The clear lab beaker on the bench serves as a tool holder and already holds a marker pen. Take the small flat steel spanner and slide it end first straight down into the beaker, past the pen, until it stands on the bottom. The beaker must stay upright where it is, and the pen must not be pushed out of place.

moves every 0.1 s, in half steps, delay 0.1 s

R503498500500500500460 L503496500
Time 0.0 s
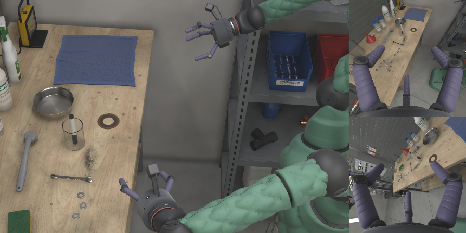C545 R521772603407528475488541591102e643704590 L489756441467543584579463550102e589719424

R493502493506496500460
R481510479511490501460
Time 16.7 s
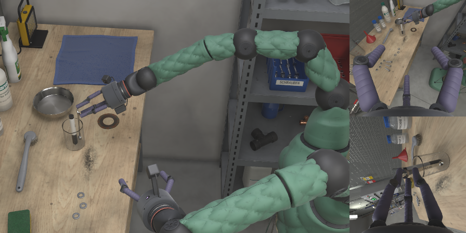C545 R433818567411537473516581557026e566757584 L489756441468543584579463549102e589718424

R508510506
R507510505
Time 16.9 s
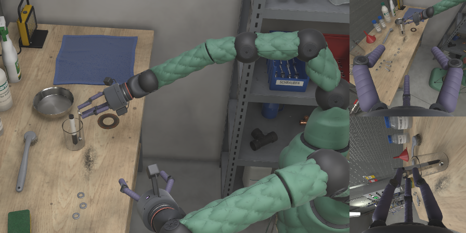C545 R434820568410533472513582555026e568760584 L489756441468543584579463549102e589718424

hold
hold
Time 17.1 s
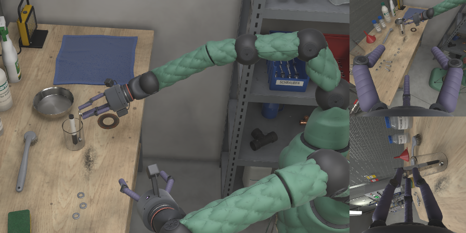C545 R434820568409532472512583555026e568762584 L489756441468543584579463550102e589718424

hold
hold
hold
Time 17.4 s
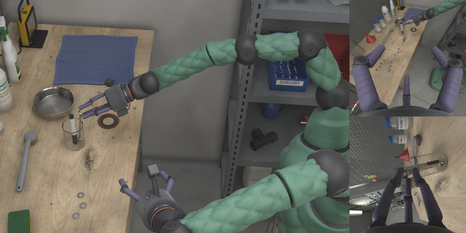C545 R434820568409532472512583555026e568762584 L489756441468543584579463550102e589718424

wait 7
R503500500500500500510
R503500500500500500507
hold
hold
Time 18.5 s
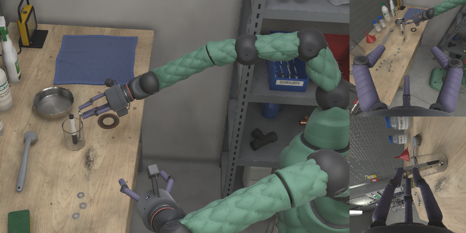C545 R434820568409531472512583554026e568762584 L489756441468543584579463550102e589719424

hold
R511492504
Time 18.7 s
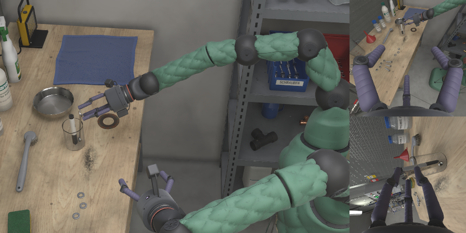C545 R434821568409532472512583555033e568763584 L489756441468543584578463550102e589719424

R521490508
R537480515
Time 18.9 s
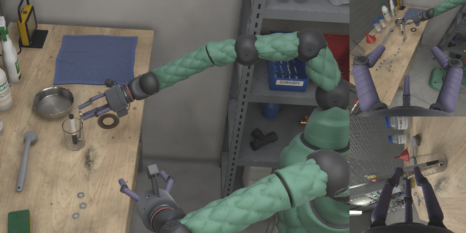C545 R434821568409532472512583555033e568762584 L489756441468543584579463550102e589718424

R554468522
R570448521
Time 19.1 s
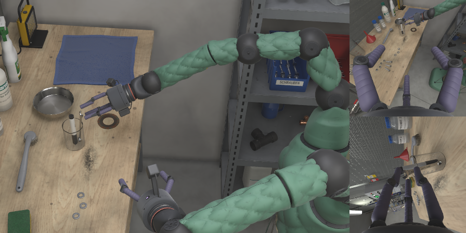C545 R436820569409532472512583555033e570761585 L489756441468543584579463549102e589718424

R582434518
R588420513
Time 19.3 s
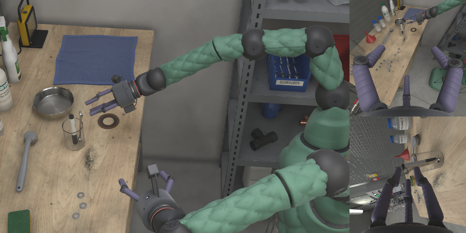C545 R442817571409532472512583555033e575757586 L489756441468543584579463549102e589719424

R589414507
R578420503
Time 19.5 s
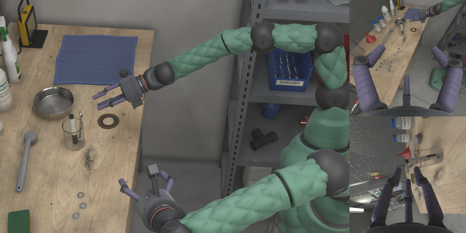C545 R449811572409531472512583555033e582750587 L489756441468543584579463549102e589719424

R562432498
R541454498
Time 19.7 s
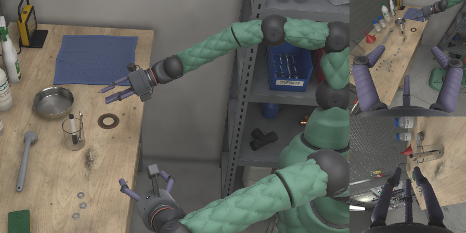C545 R455804572409531472512583555033e589744588 L489756441468543584579463549102e589719424

hold
hold
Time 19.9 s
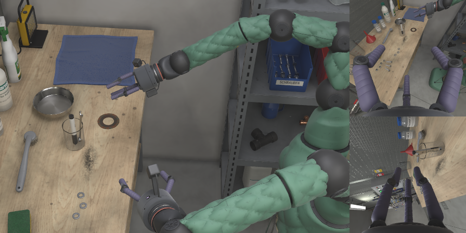C545 R460799572409531472512583555033e593740588 L489756441468543584579463549102e589719424

hold
hold
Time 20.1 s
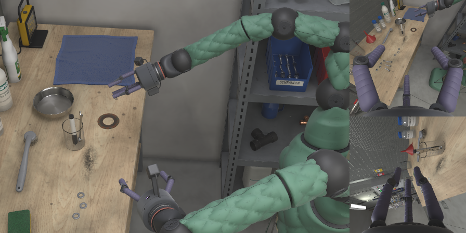C545 R460799572409532472512583555033e594739588 L489756441468543584579463549102e589719424

hold
hold
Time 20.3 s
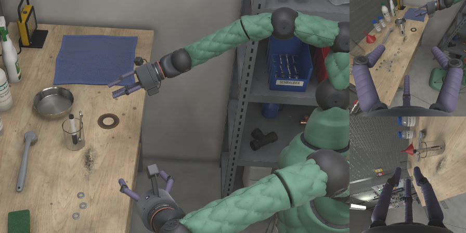C545 R460799572409532472512583555033e594739588 L489756441468543584579463549102e589719424

hold
hold
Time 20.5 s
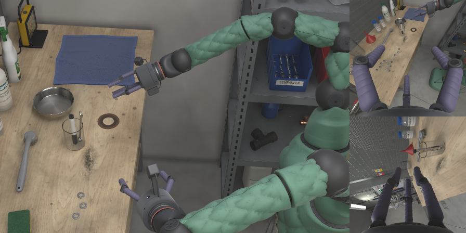C545 R460798572409532472512583555033e594739588 L489756441468543584579463550102e589719424

hold
hold
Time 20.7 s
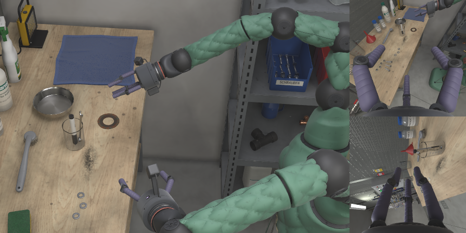C545 R460798572409532472512583555033e594739588 L489756441468543584579463550102e589719424

hold
hold
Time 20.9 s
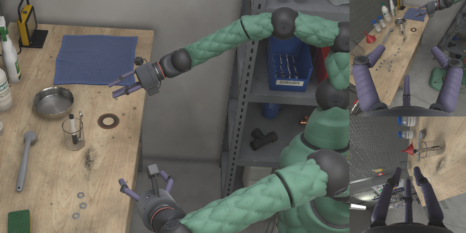C545 R460798572409532472512583555033e594739588 L489756441468543584579463550102e589719424

done
